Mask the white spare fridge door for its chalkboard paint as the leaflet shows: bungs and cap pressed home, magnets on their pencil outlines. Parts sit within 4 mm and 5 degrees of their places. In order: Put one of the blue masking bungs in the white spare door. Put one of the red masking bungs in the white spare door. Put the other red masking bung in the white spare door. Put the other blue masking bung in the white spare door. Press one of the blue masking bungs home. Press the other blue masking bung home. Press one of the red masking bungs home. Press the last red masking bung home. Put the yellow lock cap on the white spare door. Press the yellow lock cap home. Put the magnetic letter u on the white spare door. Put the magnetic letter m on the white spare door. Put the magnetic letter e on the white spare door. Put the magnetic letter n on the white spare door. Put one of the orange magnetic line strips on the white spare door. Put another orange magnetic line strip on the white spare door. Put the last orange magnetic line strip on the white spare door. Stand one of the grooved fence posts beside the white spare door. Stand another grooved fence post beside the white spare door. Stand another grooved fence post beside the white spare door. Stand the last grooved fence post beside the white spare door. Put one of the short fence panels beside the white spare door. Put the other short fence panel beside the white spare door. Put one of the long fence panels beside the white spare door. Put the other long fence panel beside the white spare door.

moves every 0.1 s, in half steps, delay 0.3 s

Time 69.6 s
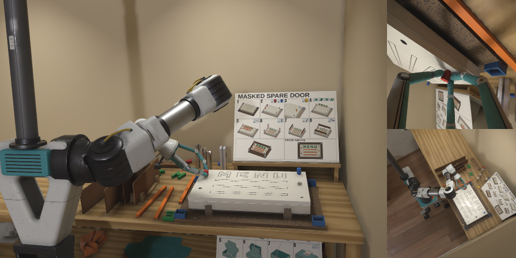C514 R503629589579561502499498600010t500474698i502500699m495500700e511544536

hold
hold
Rt500491500i503503500m499503500
hold
Rt500490500
Rt500494500
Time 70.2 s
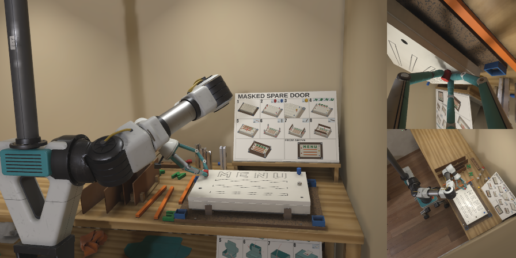C514 R503628589579562502499498600010t500474698i503501699m496501700e511544536

Rt500499501
Rt500501501
hold
hold
hold
R496496502
